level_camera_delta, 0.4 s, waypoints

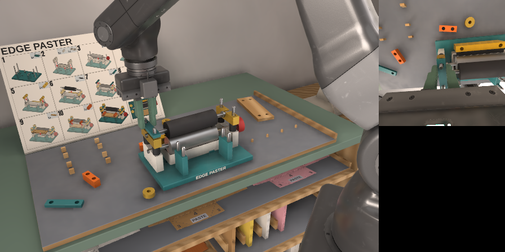R -111 365 700, 0 100 0, 89 0 46, 17. Base. Camera 1319, -2 48 88, 100 4 0

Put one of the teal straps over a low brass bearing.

R500504500500500500515
